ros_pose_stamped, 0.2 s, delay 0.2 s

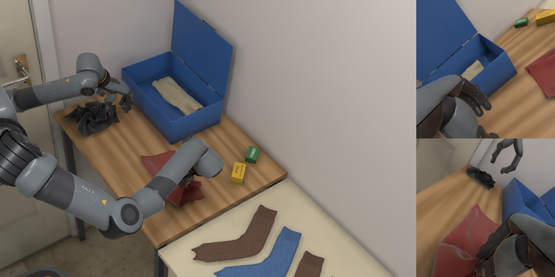R 589 -138 867, 1 7 -100, 8 99 7, 0, tips 16 35 124, 24 50 125, 6 50 126, -13 47 121. L 522 189 942, -10 -1 -100, -100 0 10, 37, tips 16 -20 123, 26 -73 125, 6 -73 125, -15 -73 121. Base. Camera -69 -1134 2242, 42 57 -70, 84 -54 7
right_pose: {position: {x: 0.5895, y: -0.1380, z: 0.8669}, orientation: {x: 0.042, y: 0.999, z: 0.033, w: 0.002}}
right_gripper: {position: 0.0000}
right_thumb: {thumb_x: 0.0164, thumb_y: 0.0346, thumb_z: 0.1243}
right_index: {index_x: 0.0237, index_y: 0.0496, index_z: 0.1247}
right_middle: {middle_x: 0.0056, middle_y: 0.0503, middle_z: 0.1259}
right_ring: {ring_x: -0.0126, ring_y: 0.0474, ring_z: 0.1205}
left_pose: {position: {x: 0.5221, y: 0.1887, z: 0.9422}, orientation: {x: 0.706, y: -0.707, z: -0.031, w: 0.037}}
left_gripper: {position: 0.0366}
left_thumb: {thumb_x: 0.0163, thumb_y: -0.0201, thumb_z: 0.1234}
left_index: {index_x: 0.0259, index_y: -0.0731, index_z: 0.1247}
left_middle: {middle_x: 0.0056, middle_y: -0.0732, middle_z: 0.1249}
left_ring: {ring_x: -0.0149, ring_y: -0.0730, ring_z: 0.1211}
base: {forward: 0.0000, left: 0.0000, turn_left: 0.000}

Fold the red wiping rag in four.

right_pose: {position: {x: 0.5903, y: -0.1154, z: 0.8842}, orientation: {x: 0.042, y: 0.999, z: 0.020, w: 0.002}}
right_thumb: {thumb_x: 0.0204, thumb_y: 0.0667, thumb_z: 0.1098}
right_index: {index_x: 0.0218, index_y: 0.0315, index_z: 0.1160}
right_middle: {middle_x: 0.0056, middle_y: 0.0387, middle_z: 0.1194}
right_ring: {ring_x: -0.0121, ring_y: 0.0472, ring_z: 0.1204}
left_pose: {position: {x: 0.5221, y: 0.1889, z: 0.9420}, orientation: {x: 0.706, y: -0.707, z: -0.031, w: 0.037}}
left_gripper: {position: 0.0368}
left_index: {index_x: 0.0256, index_y: -0.0731, index_z: 0.1247}
left_ring: {ring_x: -0.0146, ring_y: -0.0723, ring_z: 0.1219}
base: {forward: -0.0002, left: 0.0000, turn_left: 0.000}
